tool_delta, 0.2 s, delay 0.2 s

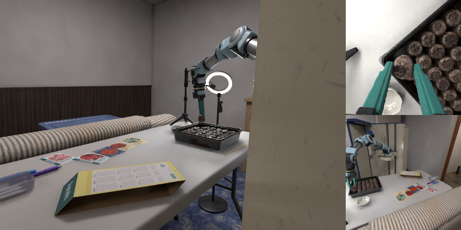R 173 200 1195, 13 99 2, 11 0 -99, 36. Camera 313, 0 17 99, 100 -2 0

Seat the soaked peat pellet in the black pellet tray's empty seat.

R492500543500500500498
